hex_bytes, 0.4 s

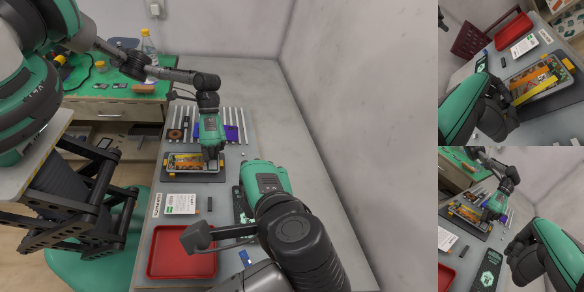R 72 357 192, -1 97 26, -2 -26 97, 0, tips 21 44 81, 18 47 124, 6 44 74, -10 40 66, -22 38 60. L -10 502 394, 0 100 -3, -17 3 99, 0, tips 18 -35 106, 19 -57 107, 7 -44 66, -10 -41 58, -21 -41 53. Base. Camera 538, 5 75 66, 100 -6 0

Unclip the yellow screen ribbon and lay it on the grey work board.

800800800800800800FFF8008008008008008008008008008008008008008008007F97FD7A4800800800FFF7FD80C8068008008008007F37E47FA7F57F17FC7F37E4800800800
